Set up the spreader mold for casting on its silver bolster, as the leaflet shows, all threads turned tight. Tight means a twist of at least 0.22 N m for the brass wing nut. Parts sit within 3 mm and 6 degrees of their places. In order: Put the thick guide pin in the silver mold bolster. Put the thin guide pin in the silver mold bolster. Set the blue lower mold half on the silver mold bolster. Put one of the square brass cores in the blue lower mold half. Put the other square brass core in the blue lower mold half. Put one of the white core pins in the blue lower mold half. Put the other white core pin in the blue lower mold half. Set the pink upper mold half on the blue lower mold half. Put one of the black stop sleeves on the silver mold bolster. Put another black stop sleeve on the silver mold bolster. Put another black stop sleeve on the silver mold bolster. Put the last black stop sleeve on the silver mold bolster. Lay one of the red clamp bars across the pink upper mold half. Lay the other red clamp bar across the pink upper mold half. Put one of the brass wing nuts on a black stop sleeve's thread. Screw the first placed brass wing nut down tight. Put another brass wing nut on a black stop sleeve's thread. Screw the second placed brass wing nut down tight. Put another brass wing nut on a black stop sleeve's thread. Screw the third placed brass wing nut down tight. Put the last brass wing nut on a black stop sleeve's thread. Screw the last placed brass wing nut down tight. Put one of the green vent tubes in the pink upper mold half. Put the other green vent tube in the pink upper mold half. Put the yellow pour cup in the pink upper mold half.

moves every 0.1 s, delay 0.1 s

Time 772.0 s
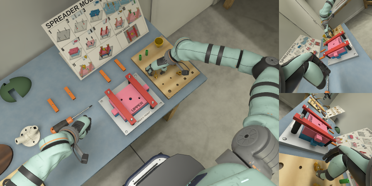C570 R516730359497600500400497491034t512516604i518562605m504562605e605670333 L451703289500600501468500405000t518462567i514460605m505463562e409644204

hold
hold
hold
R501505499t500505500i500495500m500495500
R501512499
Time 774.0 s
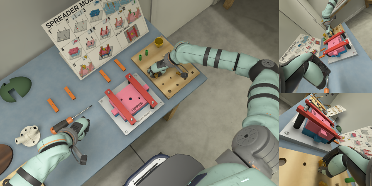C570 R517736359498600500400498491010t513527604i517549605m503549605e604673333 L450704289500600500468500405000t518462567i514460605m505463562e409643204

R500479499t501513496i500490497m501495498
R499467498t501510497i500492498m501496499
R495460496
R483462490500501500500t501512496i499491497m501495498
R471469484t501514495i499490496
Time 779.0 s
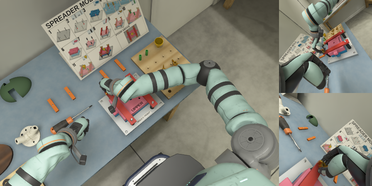C570 R466718333495600501426496567013t512525605i518551606m503550605e558679335 L450704289500600500468500405000t518462567i514460605m505463562e409643204

R501496500t500495500i500507500m500507500 L502498500
R501488499t501490500i499512499m500511500 L504495504500499500500
R503480500500499500500t501493500i499509500 L506493511500498500500
R513479506500495500500 L512496523500496500500
R525483513500491500500 L518502534500494500500
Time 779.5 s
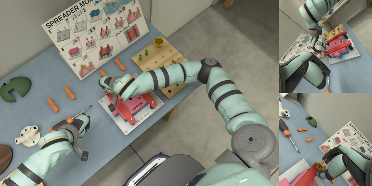C570 R468712334495600501424496565033t513516605i518562605m503561605e561675337 L453702295500600500471500404000t518462567i514460605m505463562e410643210

R537494521500486499500 L521505541501493500500
R545503525500483499500 L523506543501492500500
R548507526500482500500t500501500 L523506543501492501500
R548508526500481500500 L521506542501492501500
R547509525500481499500 L519506539501492500500
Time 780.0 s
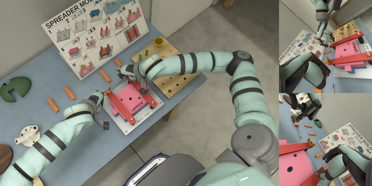C570 R491713347496600500408496538033t513516604i518562606m503562605e588669339 L464706318500600499485499401000t518462567i514460605m505463562e420648234

R547509525500482499500 L517507535501493500500
R547509526500482499500 L512509523501496500500
R546509525501482499500 L506510511501498500500
R542510523501483500500 L501506503
R537513520500485500500
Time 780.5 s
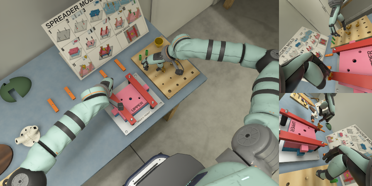C570 R516719361496600500400496506033t513517604i517562606m503562605e607662334 L469711329500600499492499400000t518462567i514460605m505463562e429653244

R529517515500488499500
R521520511501491499500
R512520506501495499500
R506516501500498499500
R502508499500499500500
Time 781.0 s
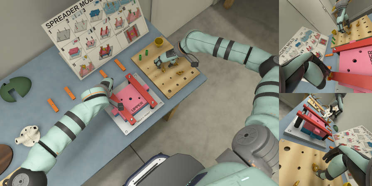C570 R526730367497600499400497491033t513517604i517562606m503562605e609668332 L469711330500600500492500400000t518462567i514460605m505463562e429653244

hold
R500499498
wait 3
R499497498
R498497498
hold
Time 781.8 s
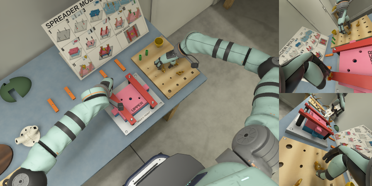C570 R526730367497600500400497491033t513517604i518562606m503562605e609668332 L469711330500600500492500400000t518462567i514460605m505463562e429653244

hold
hold
L500505497
L499510496
L499509497
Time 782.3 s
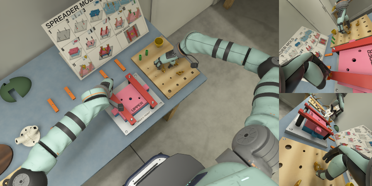C570 R526730367497600500400497491033t513517604i518562606m503562605e609668332 L469714329500600500492500400000t518462567i514460605m505463562e429654244

L498507497
L492504494
L485501491
L482499496
L483499505
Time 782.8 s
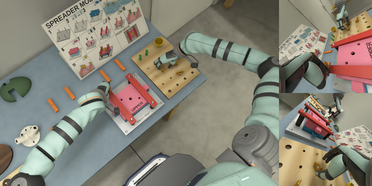C570 R526730367497600500400497491033t513517604i518562606m503562605e609668332 L464716327500600500492500400000t518462567i514460604m505463562e426656241

L488499513i500501500
L495499517e511499512
L503498516i500498501
L511498513
L517499507
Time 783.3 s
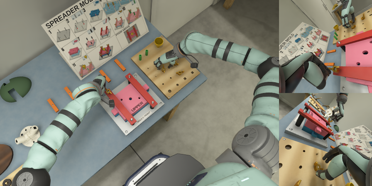C570 R526730367497600500400497491033t513517604i517562606m503562605e608668332 L462716335500600499492499400000t518463567i515463604m505463562e431656246

L519499499i499496501
L518498491i499496501
L514498484i499497501
L506499480
L497499479
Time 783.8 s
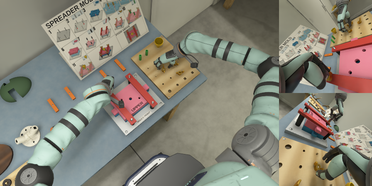C570 R526730367497600500400497491033t513517604i518562606m503562605e609668332 L469716331500600500492500400000t518463567i514456606m505463562e430655245

L489499483500500500500
L484499489i501505499
L481499498
L482499506
L487499513i500502499
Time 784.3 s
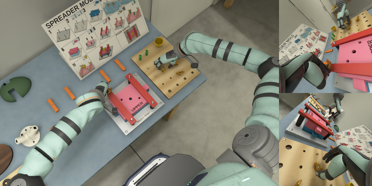C570 R526730367497600500400497491033t513517604i518562606m503562605e609668332 L462716328500600500492500400000t518463567i515460604m505463562e426655241

L494499516
L503499516
L511498514i499496502
L517498507i499495502
L520499500i499495502
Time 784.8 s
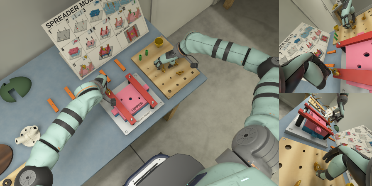C570 R526730367497600500400497491033t513517604i518562606m503562605e608668332 L464717336500600499492499400000t518463567i515462604m505463562e432656247

L518499491
L514498484e496496497
L506498480
L498499480
L490499483
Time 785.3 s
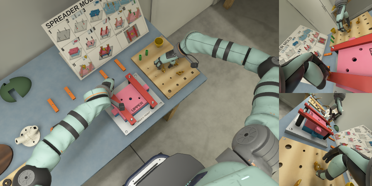C570 R526730367497600500400497491033t513517604i517562606m503562605e609668332 L469717329500600500492500400000t518463567i514455606m505463562e429655244

L483499489
L480499498i500505499
L481498506i501505498
L487498513
L495499517i500501500
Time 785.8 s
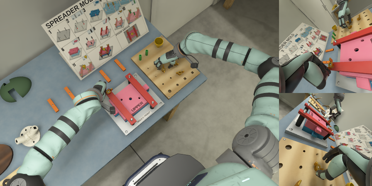C570 R526730367497600500400497491033t513517604i518562606m503562605e608668332 L461717330500600500492500400000t518463567i515464603m505463562e427655242

L504498516i499497501
L511498513
L517499507i499497501
L519499500i499497501
L518499491
